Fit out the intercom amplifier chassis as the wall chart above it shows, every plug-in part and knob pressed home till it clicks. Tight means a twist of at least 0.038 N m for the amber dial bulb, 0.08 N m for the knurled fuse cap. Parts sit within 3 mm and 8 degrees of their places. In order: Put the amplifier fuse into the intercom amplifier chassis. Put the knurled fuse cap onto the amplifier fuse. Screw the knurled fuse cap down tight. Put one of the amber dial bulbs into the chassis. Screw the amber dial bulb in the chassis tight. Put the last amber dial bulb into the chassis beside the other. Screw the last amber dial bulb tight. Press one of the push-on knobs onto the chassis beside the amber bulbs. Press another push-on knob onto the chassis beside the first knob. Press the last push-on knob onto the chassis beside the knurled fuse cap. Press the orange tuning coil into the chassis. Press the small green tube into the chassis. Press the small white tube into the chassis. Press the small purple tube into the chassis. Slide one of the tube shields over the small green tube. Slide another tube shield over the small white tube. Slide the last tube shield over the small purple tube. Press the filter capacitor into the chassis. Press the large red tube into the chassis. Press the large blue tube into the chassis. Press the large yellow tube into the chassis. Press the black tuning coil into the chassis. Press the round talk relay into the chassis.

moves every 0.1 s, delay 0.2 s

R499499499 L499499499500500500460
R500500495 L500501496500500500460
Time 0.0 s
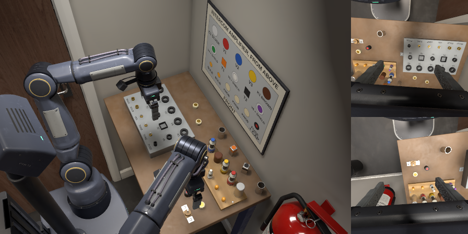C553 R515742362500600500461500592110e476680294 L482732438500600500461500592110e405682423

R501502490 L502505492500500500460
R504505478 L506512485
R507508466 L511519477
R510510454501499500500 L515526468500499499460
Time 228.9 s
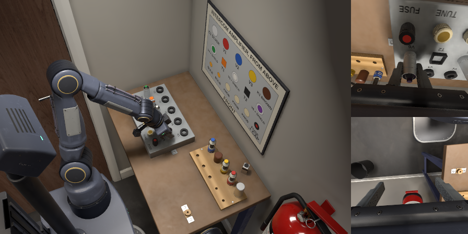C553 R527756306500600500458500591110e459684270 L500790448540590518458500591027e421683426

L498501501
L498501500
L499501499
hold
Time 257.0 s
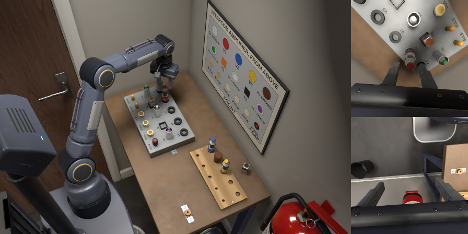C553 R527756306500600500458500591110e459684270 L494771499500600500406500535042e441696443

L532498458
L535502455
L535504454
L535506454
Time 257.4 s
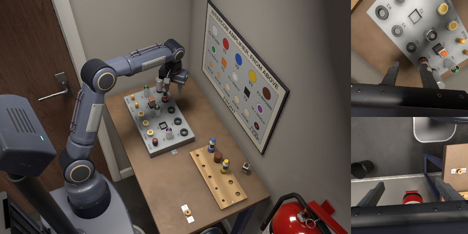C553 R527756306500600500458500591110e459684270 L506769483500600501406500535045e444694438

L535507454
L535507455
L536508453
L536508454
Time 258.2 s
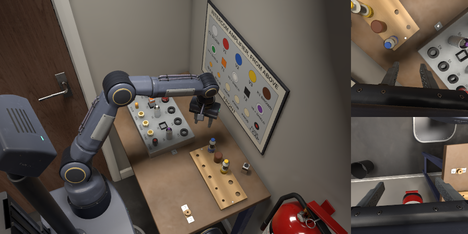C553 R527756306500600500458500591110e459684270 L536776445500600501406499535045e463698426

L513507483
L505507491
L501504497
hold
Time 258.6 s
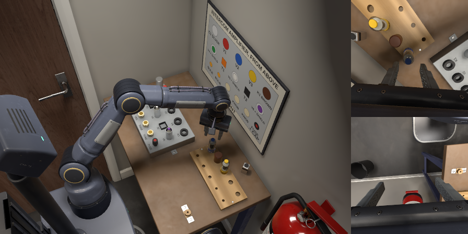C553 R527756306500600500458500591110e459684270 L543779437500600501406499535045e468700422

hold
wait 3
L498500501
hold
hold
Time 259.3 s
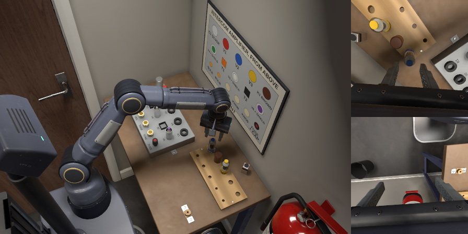C553 R527756306500600500458500591110e459684270 L543780436500600501406500535045e468700422

hold
L499504500
L499510500
L499520500
L499526500
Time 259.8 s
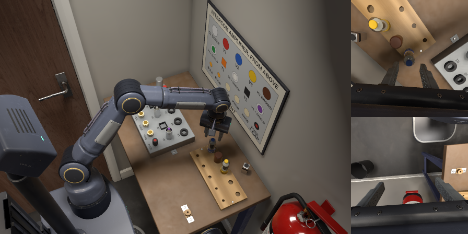C553 R527756306500600500458500591110e459684270 L543781437500600501406500535045e469701423

L499528500
L499525500
L499519500
L499511500
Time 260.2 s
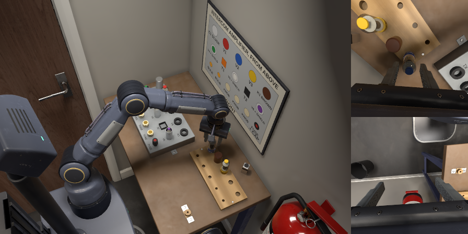C553 R527756306500600500458500591110e459684270 L543792437500600501406500535045e472704423

L499504500
hold
hold
L499500500500500500460
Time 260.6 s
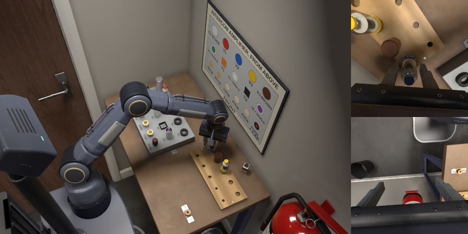C553 R527756306500600500458500591110e459684270 L543796437500600501406500535045e472705424

L499500500500500500460
L499499500500500500460
hold
L499499500500500500464
hold
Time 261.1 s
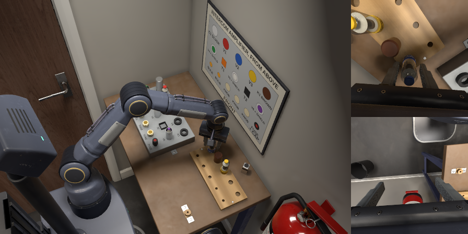C553 R527756306500600500458500591110e459684270 L543796437500600501406499535029e472705424

L499496500
L499490500
L498481502
L495472505
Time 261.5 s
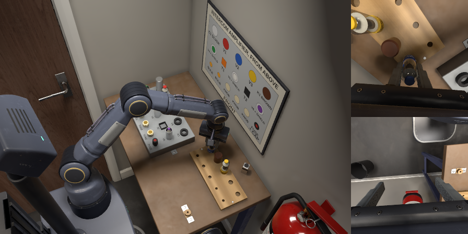C553 R527756306500600500458500591110e459684270 L543795437500600501406499535028e472704423

L489469511
L482471518
L474475528e475487514
L468481535
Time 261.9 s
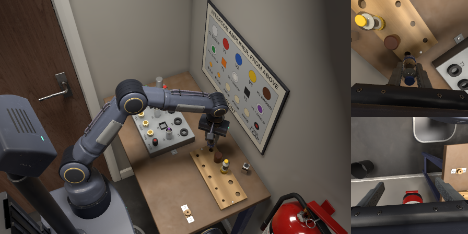C553 R527756306500600500458500591110e459684270 L540784440500600501406500535028e466700424

L464487539
L462491540
L461493541
L461496541
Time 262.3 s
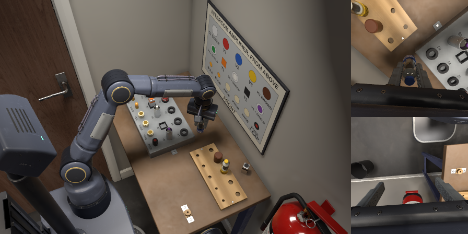C553 R527756306500600500458500591110e459684270 L527777455500600500406500535028e454695431

L462497542
L462498541
L466499536
L471500530
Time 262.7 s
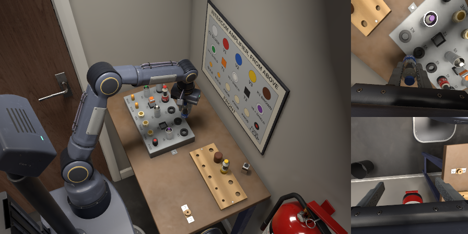C553 R527756306500600500458500591110e459684270 L511776472500600500406500535028e445693436

L479502522
L487504513
L494504505
L498502501
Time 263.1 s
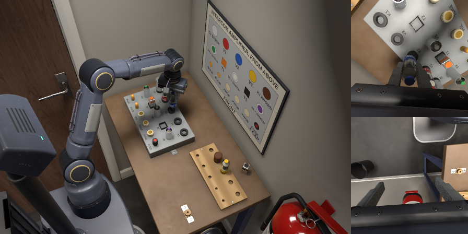C553 R527756306500600500458500591110e459684270 L501777484500600500406500535028e441693439

hold
hold
hold
hold
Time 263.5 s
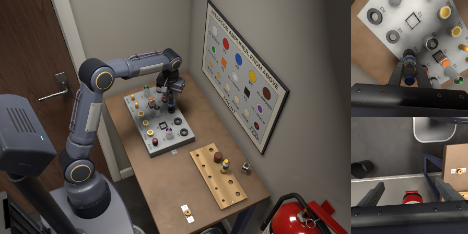C553 R527756306500600500458500591110e459684270 L500778485500600500406499535028e441693439

hold
L500499499
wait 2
L499499499
hold
L499500499
L499505499
L499510498
L499513499
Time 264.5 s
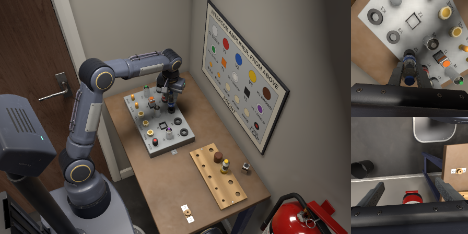C553 R527756306500600500458500591110e459684270 L500778484500600501406500535028e442693439

L499513499
L499510499
L499506499
L499504500
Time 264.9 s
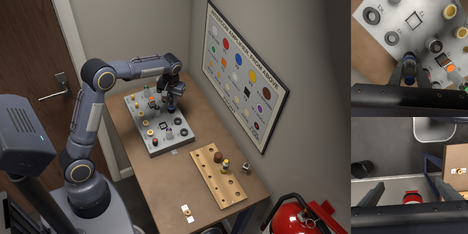C553 R527756307500600500458500591110e459684270 L500784484500600500406499535028e443694440

L499505499
L499506499
L499507499
L499509499
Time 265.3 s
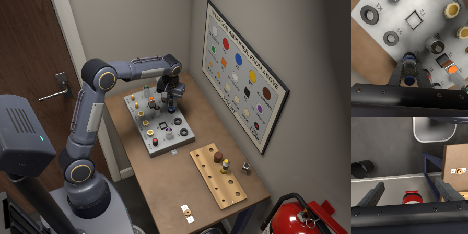C553 R527756306500600500458500591110e459684270 L500785484500600501406500535028e443695440

L499510499
L499512499
L499513499
hold
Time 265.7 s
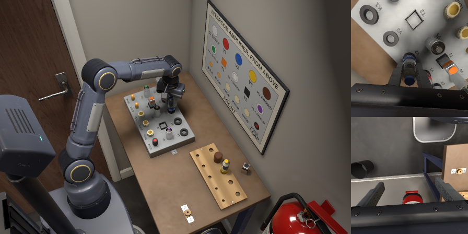C553 R527756306500600500458500591110e459684270 L500786484500600501406500535028e444695440

hold
L499504499
L499499499
L499498499
hold
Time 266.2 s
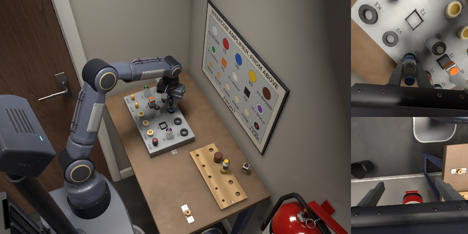C553 R527756306500600500458500591110e459684270 L500786484500600501406499535028e444695440

hold
hold
L499498498500500500514
hold
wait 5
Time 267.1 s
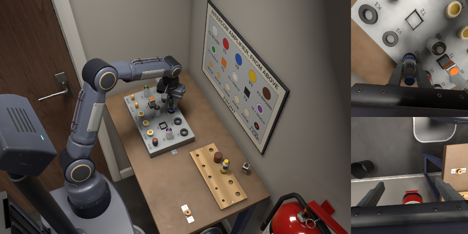C553 R527756307500600500458500591110e459684270 L500786484500600501406499535028e443695440

L499498499
L499498500
L499494500
L499486500
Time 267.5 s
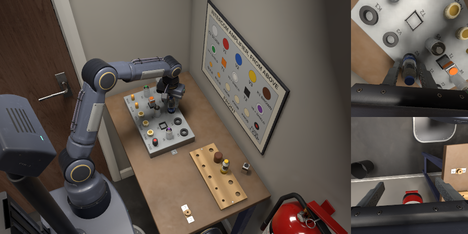C553 R527756306500600500458500591110e459684270 L500786484500600501406499535042e443695440

L499474499
L500466499
L502466497
L505474492500500500503
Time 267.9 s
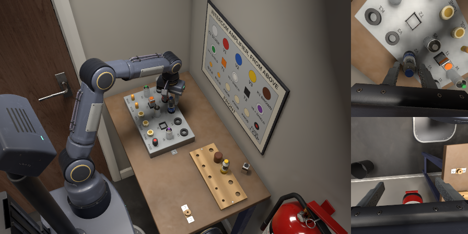C553 R527756306500600500458500591110e459684270 L500776484500600501406500535042e441693438

L513482480
L522489468
L529497459
L533501456
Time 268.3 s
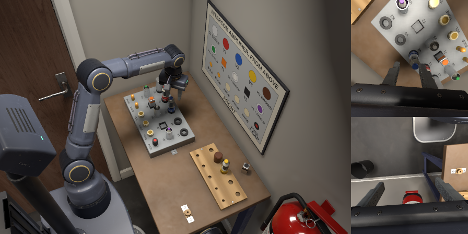C553 R527756306500600500458500591110e459684270 L506768476500600501406500535042e441691435

L534503454
L534505453
L534506453
L533506455
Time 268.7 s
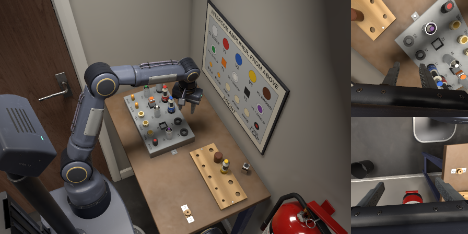C553 R527756306500600500458500591110e459684270 L520770457499600501406499535045e449691430

L533507453
L533507454
L533507455
L534507454
